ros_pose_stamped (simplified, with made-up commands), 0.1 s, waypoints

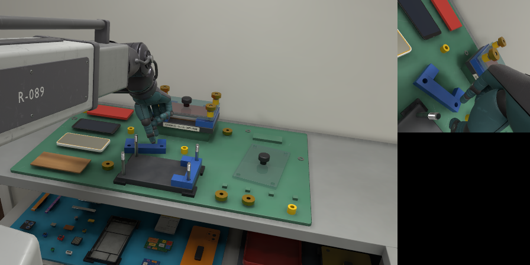R 688 -202 69, -16 -23 -96, 98 -12 -14, 12, tips 15 26 122, 15 70 123, 6 36 87, -8 31 79, -18 32 71. Base. Camera -166 -246 536, 88 -7 -47, -5 -100 5
pose: {position: {x: 0.6880, y: -0.2024, z: 0.0692}, orientation: {x: 0.737, y: 0.661, z: -0.137, w: 0.030}}
gripper: {position: 0.0125}
thumb: {thumb_x: 0.0152, thumb_y: 0.0255, thumb_z: 0.1222}
index: {index_x: 0.0152, index_y: 0.0697, index_z: 0.1231}
middle: {middle_x: 0.0063, middle_y: 0.0363, middle_z: 0.0870}
ring: {ring_x: -0.0084, ring_y: 0.0313, ring_z: 0.0785}
little: {little_x: -0.0179, little_y: 0.0319, little_z: 0.0706}
base: {forward: 0.0000, left: 0.0000, turn_left: 0.000}

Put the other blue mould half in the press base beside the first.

pose: {position: {x: 0.7045, y: -0.1912, z: 0.0572}, orientation: {x: 0.699, y: 0.702, z: -0.129, w: 0.032}}
gripper: {position: 0.0129}
thumb: {thumb_x: 0.0153, thumb_y: 0.0252, thumb_z: 0.1222}
index: {index_x: 0.0151, index_y: 0.0698, index_z: 0.1236}
middle: {middle_x: 0.0063, middle_y: 0.0364, middle_z: 0.0871}
ring: {ring_x: -0.0084, ring_y: 0.0313, ring_z: 0.0784}
little: {little_x: -0.0180, little_y: 0.0325, little_z: 0.0705}
base: {forward: -0.0005, left: 0.0001, turn_left: 0.000}
